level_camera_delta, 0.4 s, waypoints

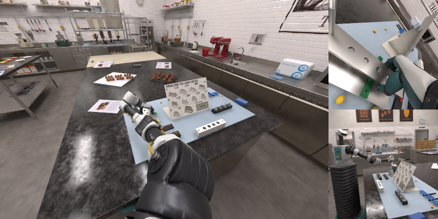R -144 588 691, 7 99 -8, 78 0 63, 38, tips 15 18 124, 21 73 124, 4 68 124, -12 77 121, -27 85 110. Base. Head -75 38. Camera 661, 0 62 79, 100 0 0

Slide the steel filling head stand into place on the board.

R505486504500495500486t503538488i500479494m500492498r500494499l499504499 B500500500
